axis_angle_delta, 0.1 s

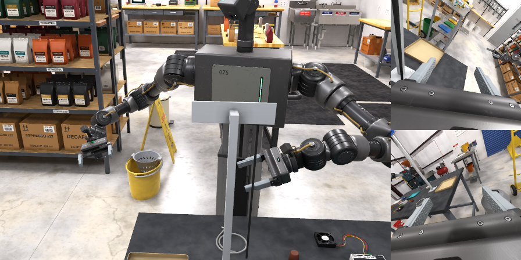R 292 -539 148, 88 46 -7, 44 -87 -24, 110. L 493 71 283, 26 -91 -34, -89 -36 28, 86. Base. Camera 1435 141 840, -89 -21 -40, -24 97 1

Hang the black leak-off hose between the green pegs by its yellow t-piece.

right position: 0.0 0.0 0.0
left position: 0.6 0.0 4.1; rotation: 0.45 0.43 0.78 10.2; gripper: 8.2
base: 0.0 0.0 0.0
